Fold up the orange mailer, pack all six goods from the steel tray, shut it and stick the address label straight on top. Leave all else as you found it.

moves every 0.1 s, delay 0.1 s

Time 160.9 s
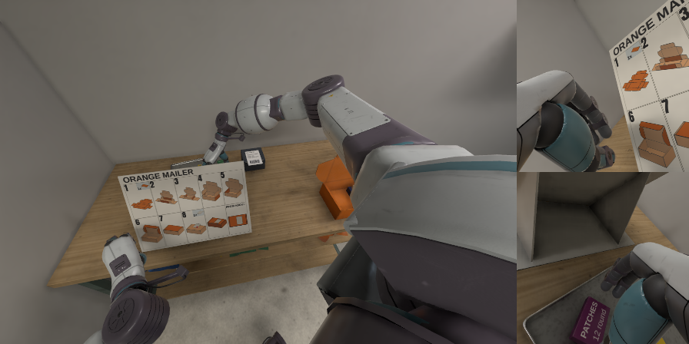C545 R452659406500600500430500429087t521504653i530612654m506612654e550556375 L406635302455579542558561446013t521458653i530425654m506425654e381623168 E458545

R500514500t500512500i500489500m500490500
Rt500511500i500489500m500490500
R500501500t500504500i500502500m500495500
Rt500501500i500499500m500501500
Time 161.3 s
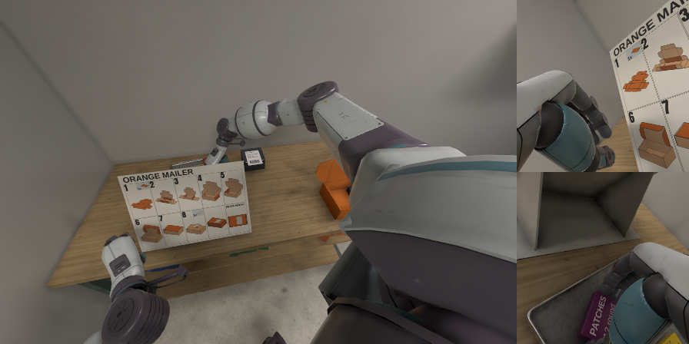C545 R452663406500600500430500429067t521514653i530601654m506602654e550558375 L406635302455579542558562446013t521458653i530425654m506425654e381623168 E458545

Rt500507500i500495500m500499500
Rt500512500i500490500m500496500
Rt501514499i500491499m500495499
Rt501515499i500490499m500494499
hold
R501489500
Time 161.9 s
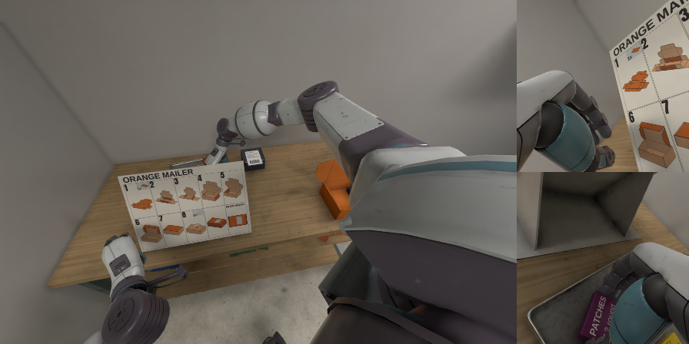C545 R452664406500600500430500429065t521516653i530601654m505602654e550558375 L406635302455579542558561446013t521458653i530425654m506425654e381623168 E458545

R501469500e510481502
R506455500500502500500e519472502
R515455500500505500500e529473500
R529462501500509500500e543477497
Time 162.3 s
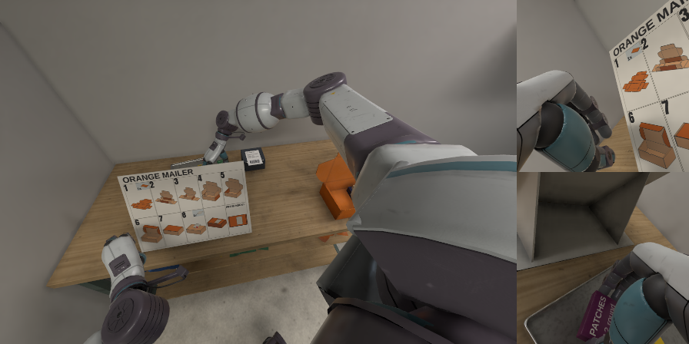C545 R454650406500600500428501431065t521516653i530601654m505602654e558548375 L406635302455579542558561446013t521458653i530425654m506425654e381623168 E458545

R543468502500513500500e556479493
R553474500499516500500e566483487
R558477498499517500500e571487481
R560481492499518500500e573491475
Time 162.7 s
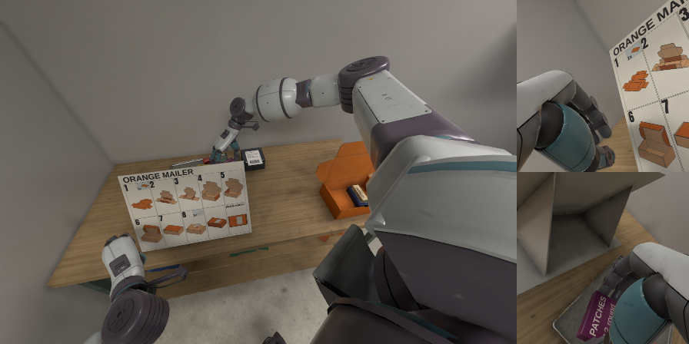C545 R473637406500600501415501447065t521516653i530601654m505602654e586540370 L406635302455579542558561446013t521458653i530425654m506425654e381623168 E458545

R559487485499518500500e573496469
R558492478500518500500e572502463
R558497472500518500500
R558499469499518500500
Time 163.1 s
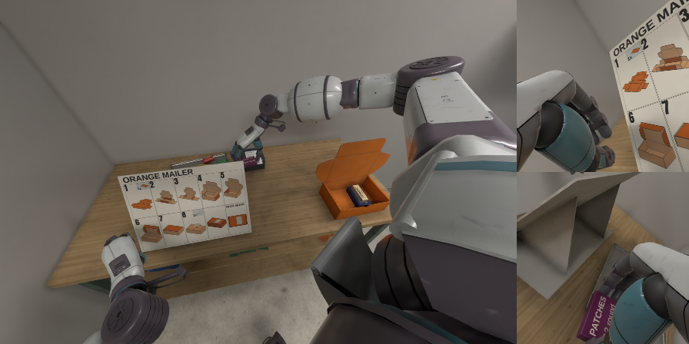C545 R498632399500600501404501472065t521516653i530601654m505602654e617541354 L406635302455579542558561446013t521458653i530425654m506425654e381623168 E458545

R558499469499518500500
R558500469499518500500
R557501469499519500500e555522434
R557502470500519500500e550522428
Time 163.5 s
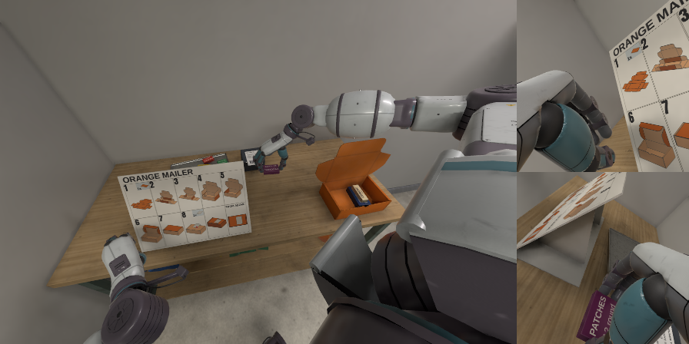C545 R524632385500600500400500500065t521516653i530601654m505602654e644549327 L406635302455579542558561446013t521458653i530425654m506425654e381623168 E458545

R557503470500518500500e544517425
R558503470500518500500e537511423
R558505470499518499500e531508422
R558506472499518499500e524506422
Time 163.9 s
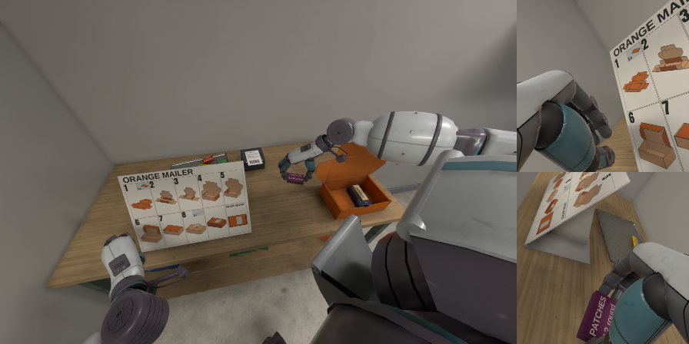C545 R552633370500600500405500532065t521516653i530601654m505602654e661555292 L406635302455579542558561446013t521458653i530425654m506425654e381623168 E458545

R558506476500518500500e518503422
R559507483500518500500e512500428
R561508491499518499500e507499439
R560511499499518499500e503500451
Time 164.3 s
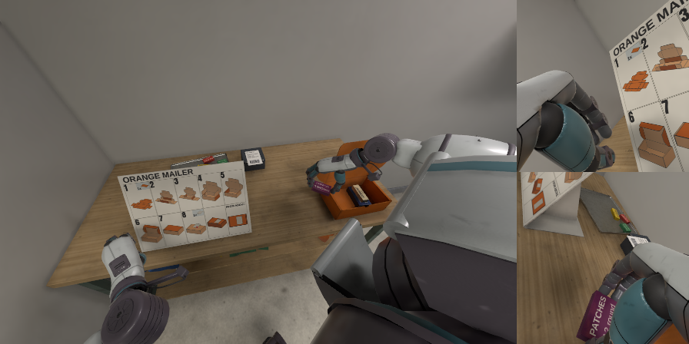C545 R575636362500600500415499553065t521516653i530601654m505602654e666556261 L406635302455579542558561446013t521458653i530425654m506425654e381623168 E458545

R557515505500517500500
R545523507500513499500e502481488
R528532507500508499500e503468514
R513539507500504499500e502481523
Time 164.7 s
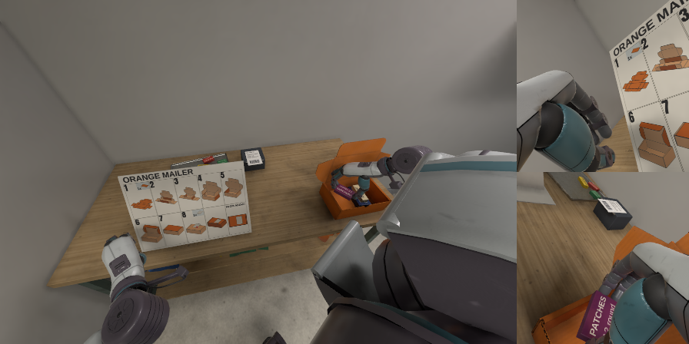C545 R596644363500600500430500571065t521516653i530601654m505602654e667550255 L406635302455579542558562446013t521458653i530425654m506425654e381623169 E458545

R504543506e499503523
R500538504e499511516
R499528501
R499516500
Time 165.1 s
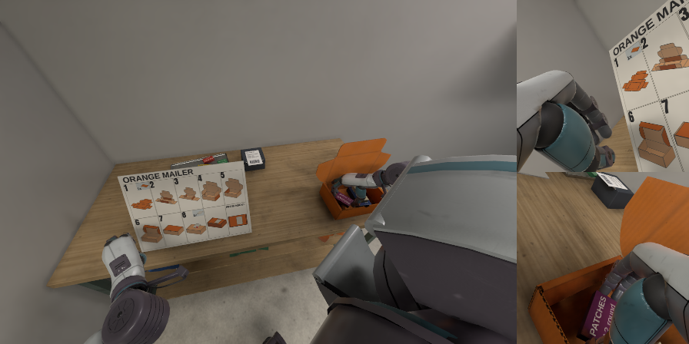C545 R599662365500600500431500573065t521516653i530601654m505602654e667553262 L406635302455579542558561446013t521458653i530425654m506425654e381623168 E458545

hold
hold
hold
hold
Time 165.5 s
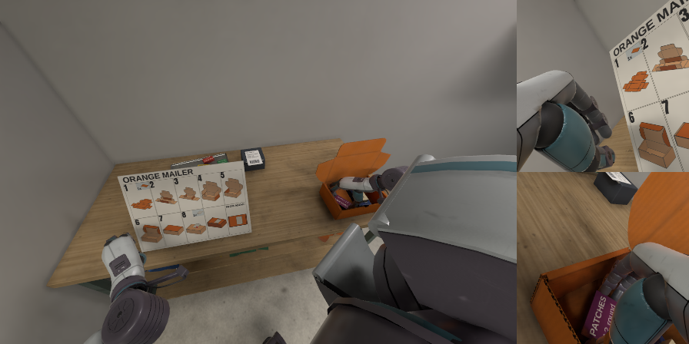C545 R599663365500600500431500572065t521516653i530601654m505602654e667553263 L406635302455579542558561446013t521458653i530425654m506425654e381623168 E458545

Rt500508500i500495500m500497500
Rt500501500i500499500m500499500
Rt500499500i500501500m500501500
hold
Rt500499500i500501500m500501500
Ri500501500m500502500
Rt500495500i500505500m500505500
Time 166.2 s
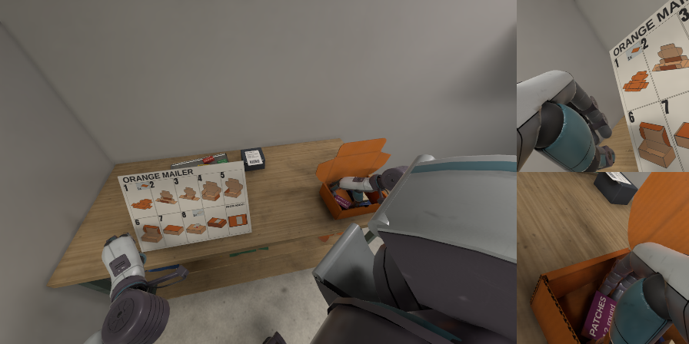C545 R599663365500600500431500572069t521513653i530602655m505603654e667553263 L406635302455579542558561446013t521458653i530425654m506425654e381623168 E458545

Rt500493500i500507500m500507500
Rm500505500
hold
hold
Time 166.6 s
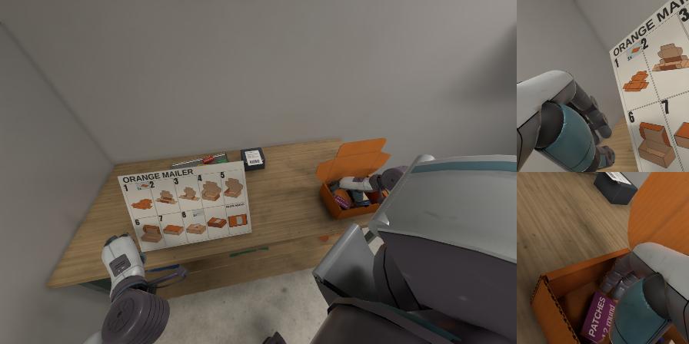C545 R599663365500600500431500572083t521506653i530609655m505610654e667553263 L406635302455579542558561446013t521458653i530425654m506425654e381623168 E458545

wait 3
R500498500
R500494499
R500480498e501493491
R499461497e502487483
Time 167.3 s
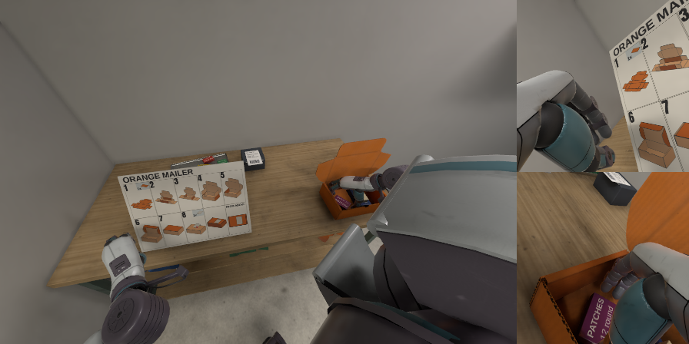C545 R599659365500600500431500572083t521506653i530609655m505610654e667551261 L406635302455579542558561446013t521458653i530425654m506425654e381623168 E458545

R493451496500499500500t500504500i500496500m500496500e502483483
R483455493500497500500t500507500i500493500m500493500e501484490
R469466491500494500500t500510500i500490500m500490500e500488501
R455477489499490500500t500509500i500495500m500495500e500493514
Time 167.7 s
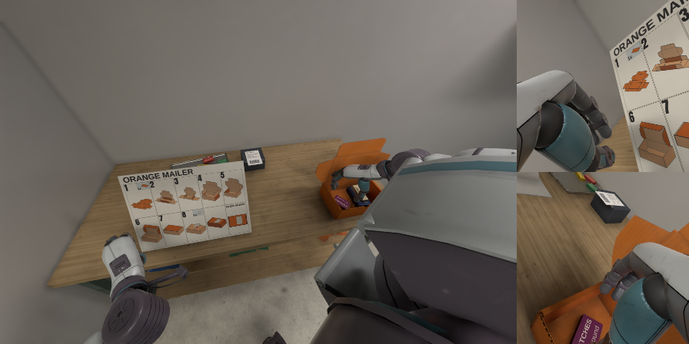C545 R591641362501600501428500569069t521513653i530602655m505603654e667545257 L406635302455579542558562446013t521458653i530425654m506425654e381623169 E458545

R445486490499488500500t500503500i500495500m500495500e499498527
R441489494500489501500t500502500m500496500e497502537
R440491503500490501500t500500499i500499500m500499500e495505549
R441492513500491501500t500506500i500496500m500498500e490507560
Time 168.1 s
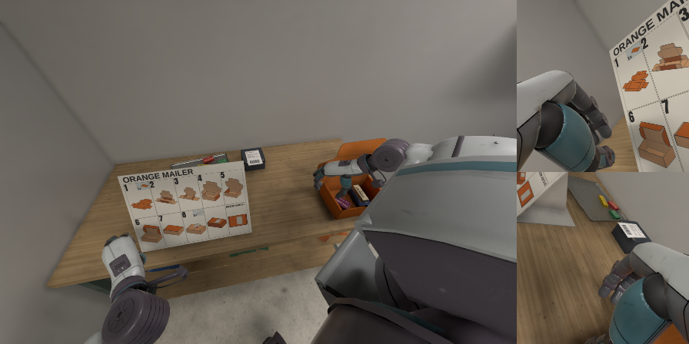C545 R567635360501600501417500556060t521517653i530598655m505598655e666545273 L406635302455579542557562446013t521458653i530425654m506425654e381623169 E458545

R443494522499493500500t500501500i500499500m500499500e485508567
R444494529499494500500t500503500i500497500m500498500e480507570
R444493533500495501500t500499500i500501500m501500500e475503570
R444494532501496501500e469502568
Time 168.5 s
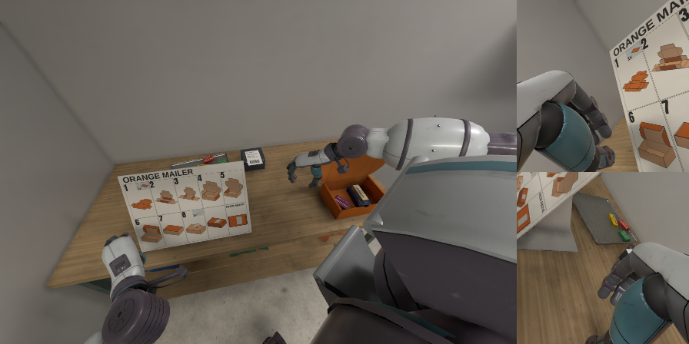C545 R542632372500600499412501548055t521520653i530596655m506597655e658548303 L406635302455579542557562446013t521458653i530425654m506425654e381623168 E458545

R445495532501498500500e465501565
R446495534501500500500
R446496536501504501500m499500500
R447498536501507501500
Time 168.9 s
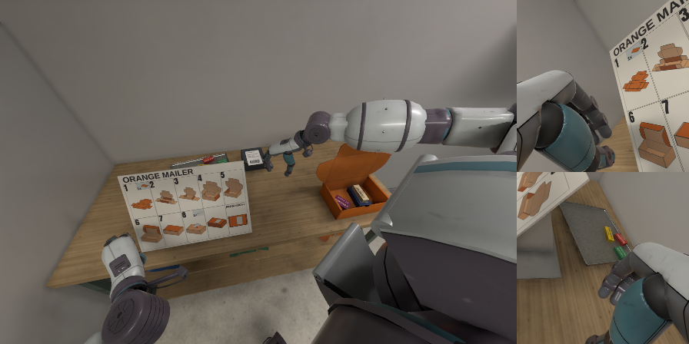C545 R519630387501600500413501549057t521519653i530597655m506597655e642546330 L407634301455579542558562446013t521458653i530425654m506425654e381623168 E458545

R448499537501509500500
R448499538501510500500
R448500538501510500500e450491543
R449501538501511500500
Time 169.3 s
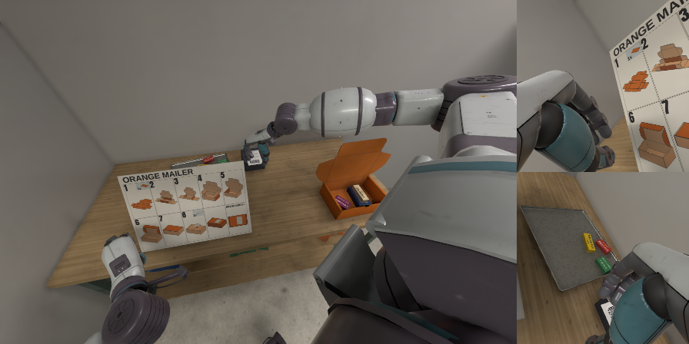C545 R496630403501600499420501560057t521519653i530597655m505597655e620544351 L407635302455579542558562446013t521458653i530425654m506425654e381623168 E458545

R449503539502513501500
R450511537501515500500
R451514537501517500500e438501530
R451517537502519500500e436503526
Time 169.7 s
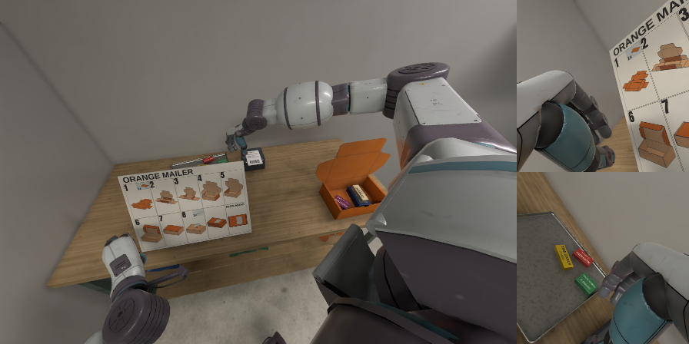C545 R470634422500600498438502578057t521519653i530597655m505597655e594543366 L406635302455579542558562446013t521458653i530425654m506425654e381623168 E458545

R451519537502520500500e434508522
R451521537502520500500e432512518
R462516529502515500500e447511511
R483508514502507500500e475506504
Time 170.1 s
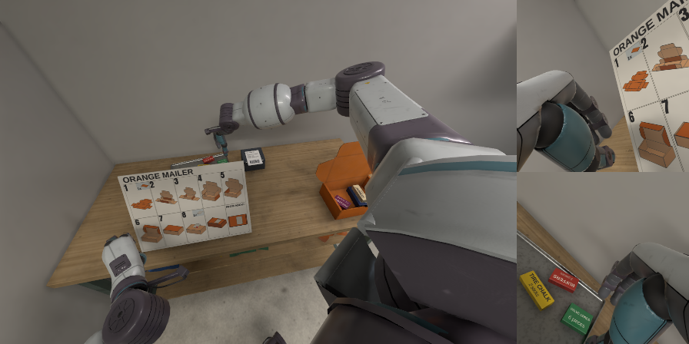C545 R452641435501600498458502591057t521519653i530597655m505597655e568546374 L407635302455579542558561446013t521458653i530425654m506425654e382623168 E458545

hold
hold
hold
hold
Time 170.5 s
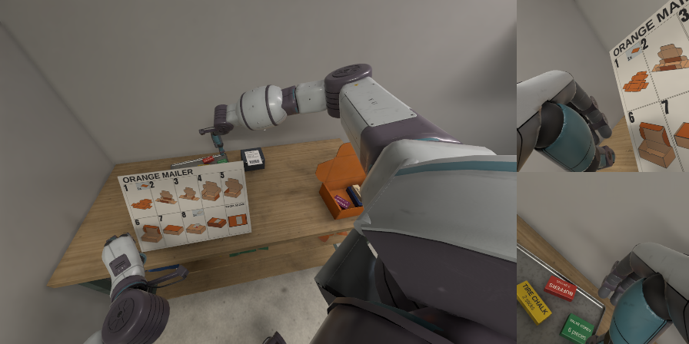C545 R452641435500600500459500591057t521519653i530597655m505597655e565547375 L406635302455579542557562446013t521458653i530425654m506425654e381623169 E458545

R499502501
R499502502
hold
hold
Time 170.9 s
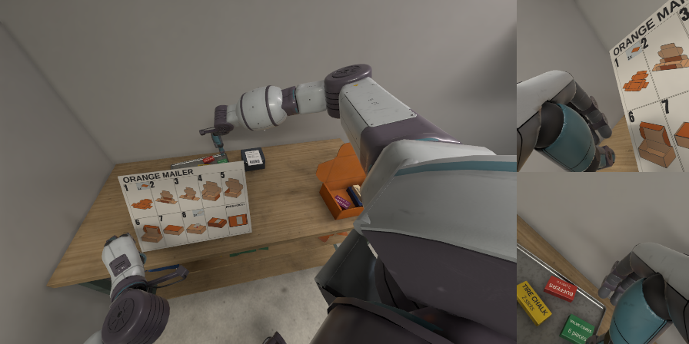C545 R452641436500600500459500591057t521519653i530597655m505597655e566547375 L406635302455579542558561446013t521458653i530425654m506425654e381623168 E458545

hold
hold
R499520500
R499538499
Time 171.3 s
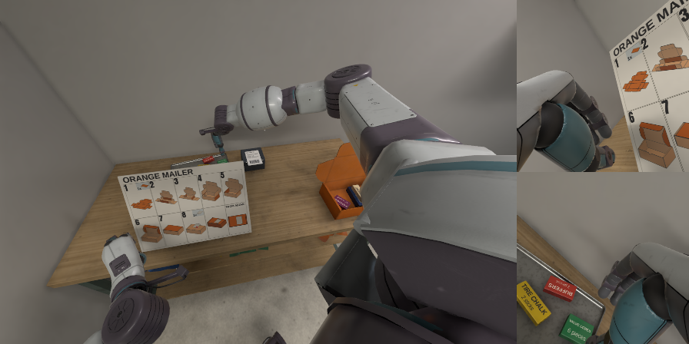C545 R452644436500600500459500591057t521519653i530597655m505597655e565548375 L406635302455579542558562446013t521458653i530425654m506425654e381623169 E458545

R500544499500499500500e490518500
R500536501t500502500i500498500m500498500e491514500
R500529500t500505500i500495500m500495500e492513500
R501525498t500508500i500492500m500492500e494512500
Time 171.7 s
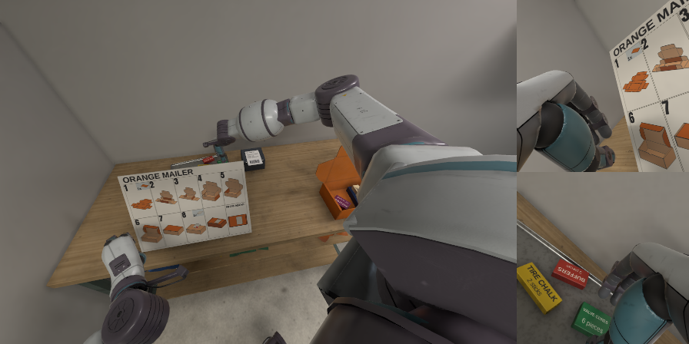C545 R452661435501600500458501591053t521521653i530595655m505595655e560555375 L406635302455579542558561446013t521458653i530425654m506425654e381623168 E458545

R500512500t500510500i500490500m500490500
Rt500511500i500489500m500489500
Rt500501500i500499500m500499500
Rt500505499i500497499m500500499
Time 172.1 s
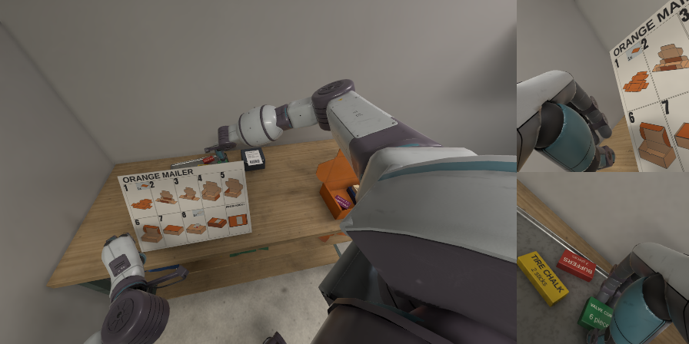C545 R452664435500600500458500591038t521528654i530586655m505587655e560557375 L406635302455579542558562446013t521458653i530425654m506425654e381623168 E458545

Rt501511497i500494498m501498498
Rt501512497i500492498m501496498
Rt501513497i500490498m500494499
R500500500
hold
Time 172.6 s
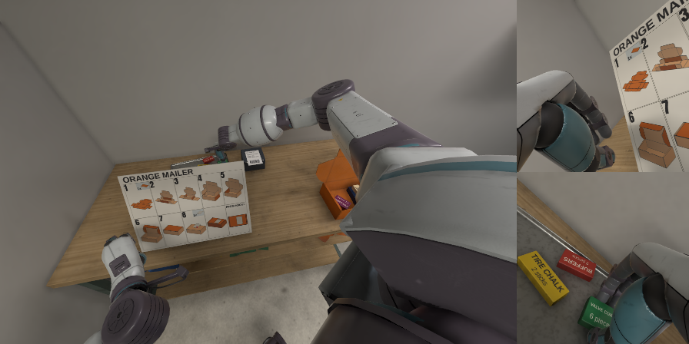C545 R452664435500600500458500591035t522530653i530585654m506586654e560557375 L407635302455579542558561446013t521458653i530425654m506425654e381623168 E458545

Ri499491498
R500499500
R500499499
hold
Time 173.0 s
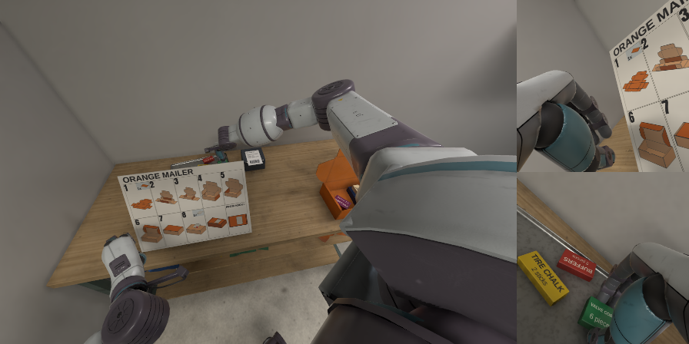C545 R452663435500600500458500591034t522530653i530585654m505586654e560557375 L407635302455579542558561446013t521458653i530425654m506425654e381623168 E458545

hold
hold
R501480500
R502460499500499500500
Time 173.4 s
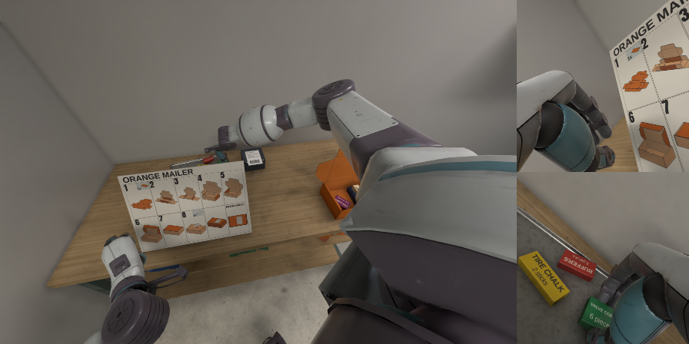C545 R453661435500600500458500591034t522530653i530585654m505585654e561556374 L407635301455579542558561446013t521458653i530425654m506425654e382623168 E458545

R508453495500496500500e522476499
R517461487499492500500e530477496
R527468480499486500500e544481492
R537472475499482500500e555484487
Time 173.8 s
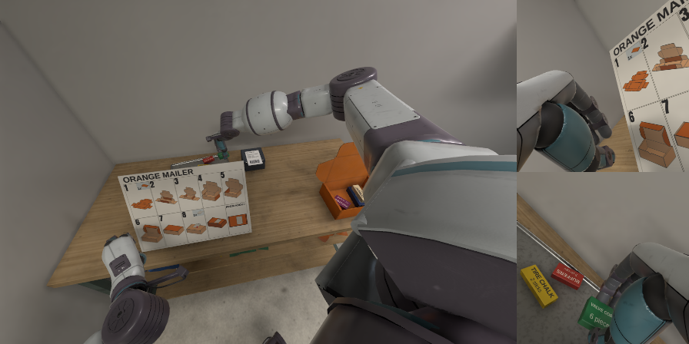C545 R459643431500600501447499585034t522530653i530585654m505585654e575547373 L406635302455579542557562446013t521458653i530425654m506425654e381623168 E458545

R545479469499478500500e562488482
R548478466499477500500e564490477
R550483464499478500500e560494474
R550486464498480500500
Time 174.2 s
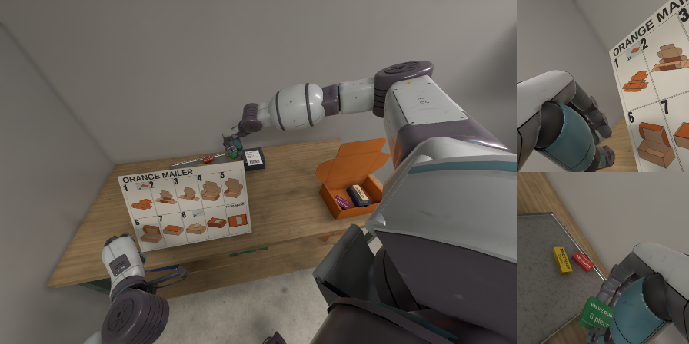C545 R479634416500600502423499564034t522530653i530585654m505585654e602542363 L406635302455579542558561446013t521458653i530425654m506425654e381623168 E458545

R551492463498483500500
R551496463498485500500
R552499463498487500500
R552500463498488500500
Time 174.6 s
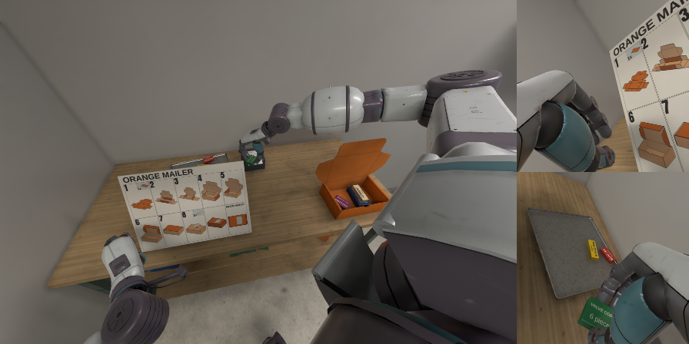C545 R501631400500600501410499544034t522530653i530585654m505585654e625544347 L406635302455579542558561446013t521458653i530425654m506425654e381623168 E458545

R552501462499489499500
R552501463499491499500e544507453
R553501464498494500500e541510448
R554502466498497500500e540509443
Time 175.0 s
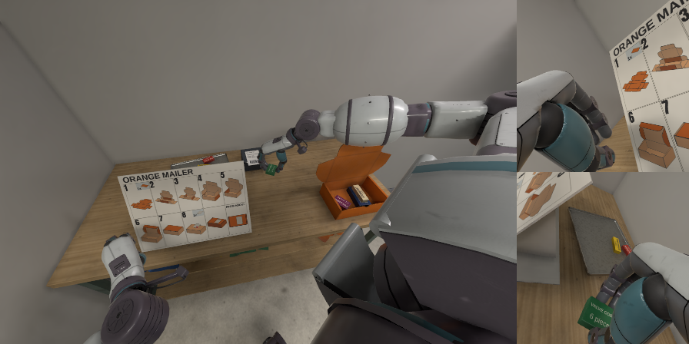C545 R524631383500600501405500532034t522530653i530585654m505585654e645547326 L407635301455579542558561446013t521458653i530425654m506425654e381623168 E458545

R555503468499501500500e537507439
R556506469499505499500e534504436
R556505470499507499500e530504432
R556504471499508500500e525501430
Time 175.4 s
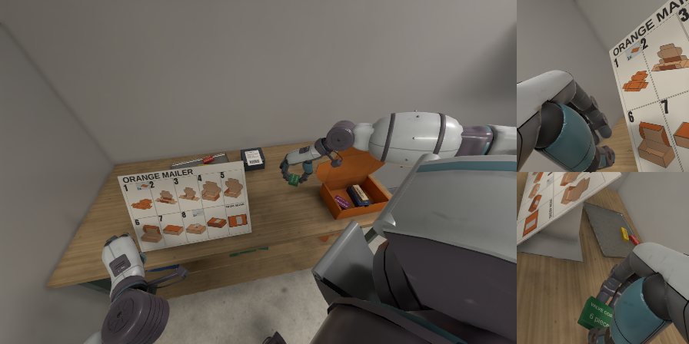C545 R550634368500600501408500539034t522530653i530585654m505585654e660550297 L406635302455579542558561446013t521458653i530425654m506425654e381623168 E458545

R557506474499510500500e520498430
R558506480499511500500e515497433
R559507488499513499500e510497440
R559509497499515499500e506498449
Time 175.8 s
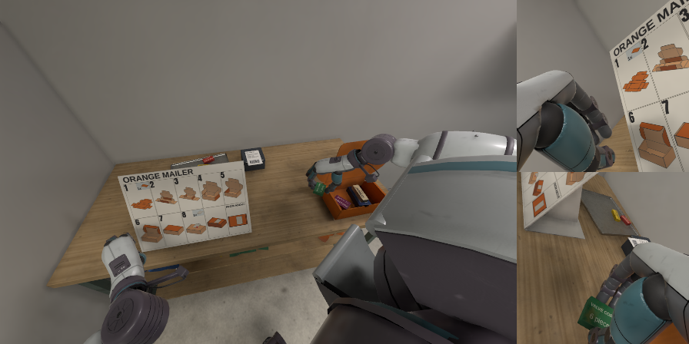C545 R572636361500600501415499552034t522530653i530585654m505585654e667549268 L406635302455579542558561446013t521458653i530425654m506425654e381623168 E458545

R558510504499516500500e503499459
R556513508499516500500e501500468
R544521509500513499500e500504482
R528530508500509499500e500504497
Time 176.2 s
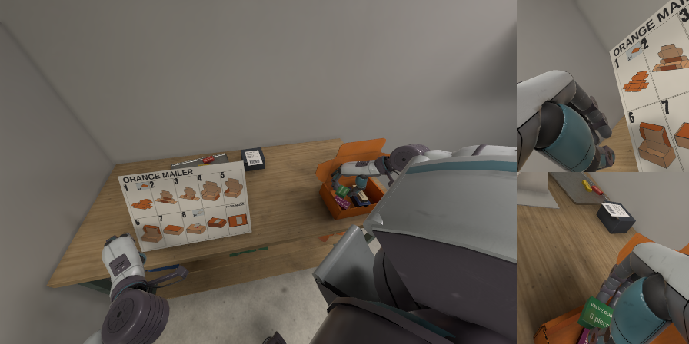C545 R597644364499600500430500571034t522530653i530585654m505585654e667550254 L406635302455579542558561446013t521458653i530425654m506425654e381623168 E458545

R513535507t500513497e500494516
R503537505e500492525
R499530503501500499500e500498518
R500521501e499506510
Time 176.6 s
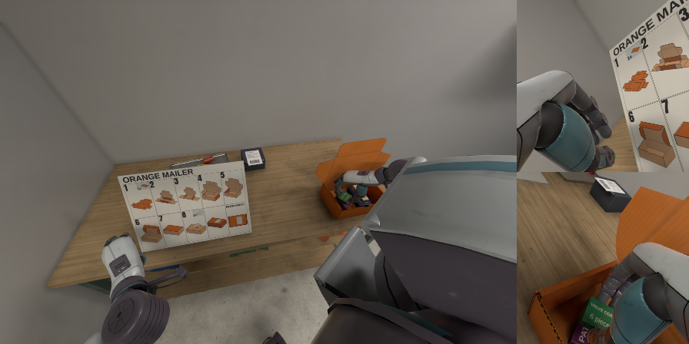C545 R599657365500600500431500573034t521530653i530585654m505586654e667549261 L406635302455579542558562446013t521458653i530425654m506425654e381623168 E458545

R500511499
hold
hold
hold
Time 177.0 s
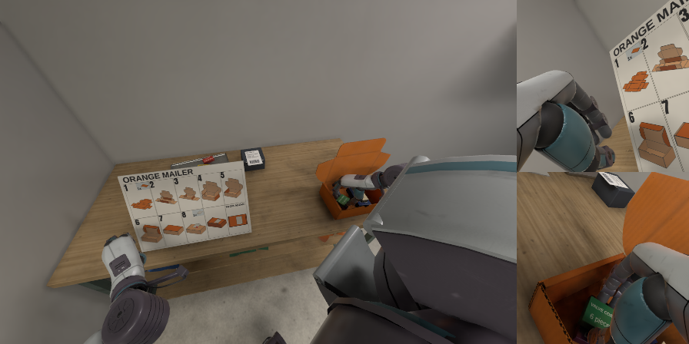C545 R599660365500600500431500573034t521530653i530585654m505586654e667550262 L406635302455579542558562446013t521458653i530425654m506425654e381623168 E458545

Rt500509499i500494499m500496499
Rt500503500i500498500m500499500
Rt500499500i500501500m500501500
R500500500
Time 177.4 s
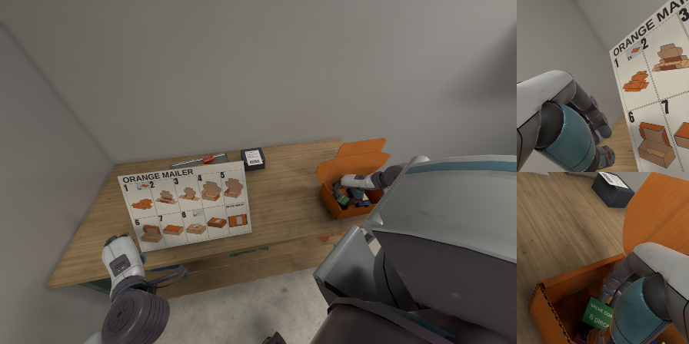C545 R599660365500600500431500573038t521528653i530586655m505587655e667550262 L406635302455579542558561446013t521458653i530425654m506425654e381623168 E458545

Ri500501500m500501500
Rt500500499i500501500m500501500
Rt500497500i500503500m500503500
Rt500493500i500507500m500507500
hold
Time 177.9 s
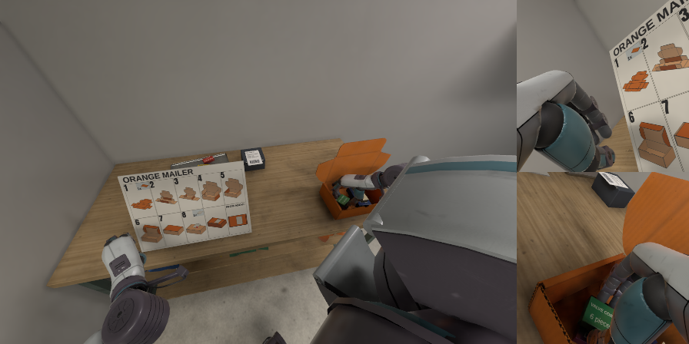C545 R599660365500600500431500573042t521526653i530589655m505589655e667550262 L406635302455579542558561446013t521458653i530425654m506425654e381623168 E458545

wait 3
Rm501500500
hold
hold
R500496500
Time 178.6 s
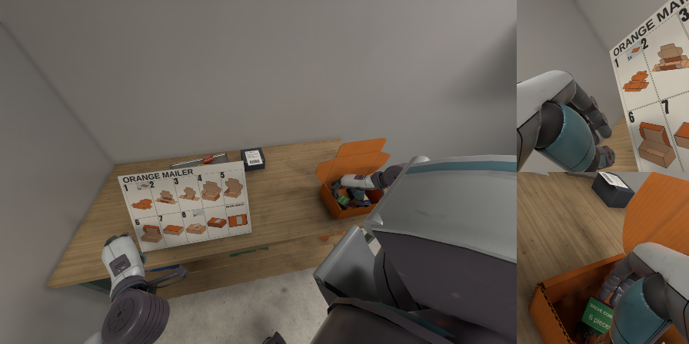C545 R599660365500600500431500573052t521521653i530594655m506594655e667550262 L406635302455579542558561446013t521458653i530425654m506425654e381623168 E458545

R500490499
R498472497e501489490
R494457496500499500500t500499501i500502500m500502500e501485485
R482457493500496500500t500495501i500505500m500505500e501486491
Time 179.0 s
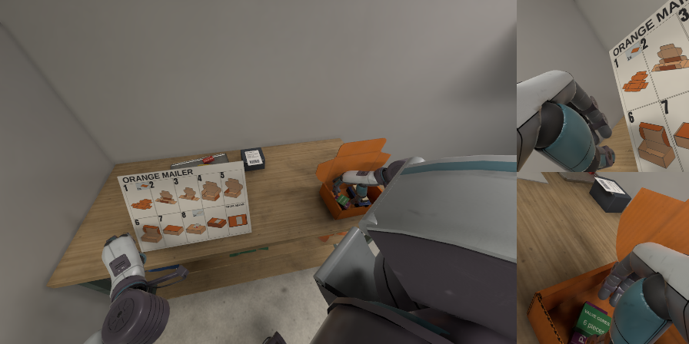C545 R597648364500600501431500572053t521521653i530595655m506595655e667546258 L406635302455579542557562446013t521458653i530425654m506425654e381623168 E458545

R469466490499493500500t500492500i500509500m500508500e500489501
R454476489499490500500t501490500i500510500m500510500e500493515
R444486490499488500500t501489500i500511500m500511500e499497528
R441490496500487500500t500489500i500511500m500511500e497502540
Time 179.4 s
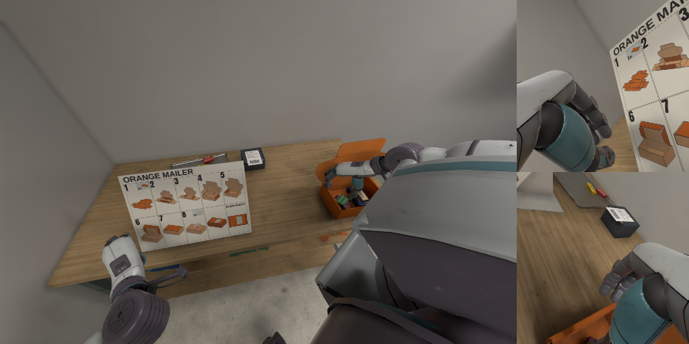C545 R579637360501600500422500562076t521510654i530606655m506606655e667543264 L406635302455579542557562446013t521458653i530425654m506425654e381623169 E458545

R441492503500487500500t500489500i500511500m500511500e494505550
R442492514500488501500e489506561
R442493523499488501500e484506569
R443493529499488500500e479507571
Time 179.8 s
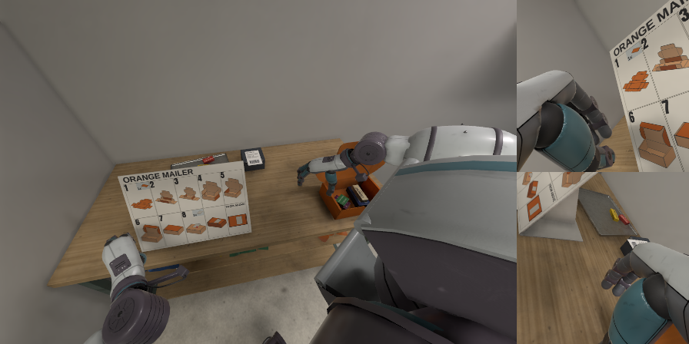C545 R551633367501600500410501544098t521499654i530617655m506617655e663545289 L406635302455579542558562446013t521458653i530425654m506425654e381623168 E458545

R444494531500489500500e473505570
R444494532501489501500e468502568
R445494532500490501500e465499565
R446495533500491500500e461498562
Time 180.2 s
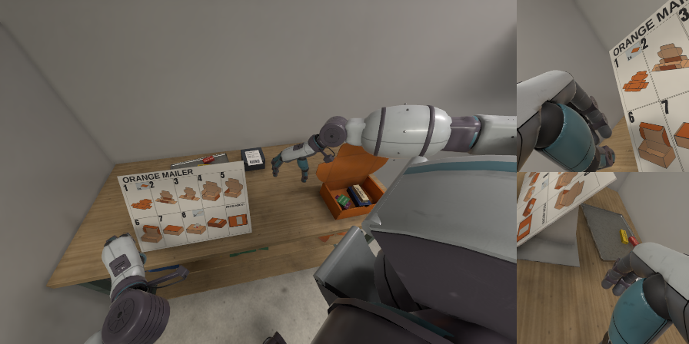C545 R530631379501600499405501531098t521499654i530617655m506617655e649546320 L406635302455579542558562446013t521458653i530425654m506425654e381623168 E458545

R447497535501491500500
R448499536501492501500
R448498537501493501500
R448498537500493500500
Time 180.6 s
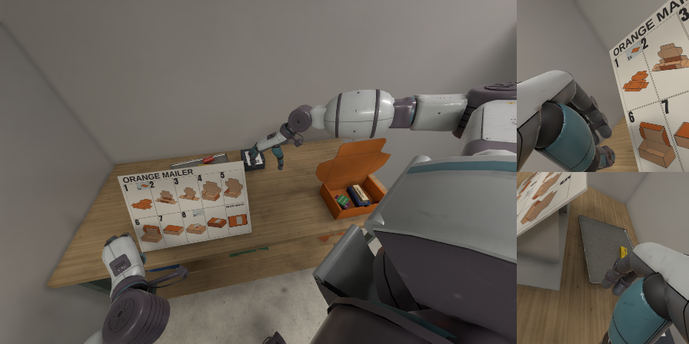C545 R504630397501600499402501518098t521499654i530617655m506617655e629545344 L406635302455579542558562446013t521458653i530425654m506425654e381623168 E458545

R448499537501493500500
R447501535501493501500e444496539
R446503531501494501500
R444506526501495500500
